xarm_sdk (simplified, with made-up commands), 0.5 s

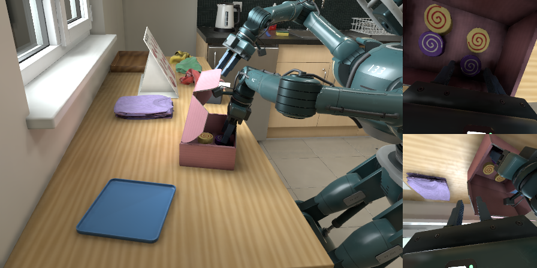R 527 -152 222, 54 23 -81, -54 84 -12, 30. L 501 -37 37, 31 -1 -95, 0 -100 1, 66. Base. Camera 521 907 488, 6 -90 -43, -100 -8 4
right.set_servo_cartesian([526.9, -152.4, 221.7, -171.5, 34.9, -142.5])
right.set_gripper_position(234)
left.set_servo_cartesian([501.3, -37.2, 36.7, 179.1, -18.2, 0.1])
left.set_gripper_position(513)
base.move(0.0, 0.0, 0.0)

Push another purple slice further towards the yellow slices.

left.set_servo_cartesian([505.2, -37.1, 20.2, 178.9, -18.3, 0.1])
